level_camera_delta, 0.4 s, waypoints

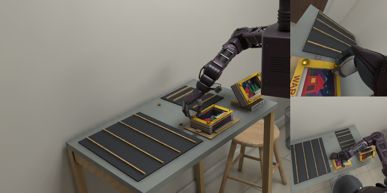R 124 766 1414, 0 100 0, -98 0 -20, 22, tips 13 22 105, 18 56 106, 4 57 106, -10 55 102, -24 56 92. Base. Camera 834, -5 42 91, 99 11 0

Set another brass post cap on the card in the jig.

R488477510500498500501t500499500i500500500m500499500r500501500l500502500 B500500500
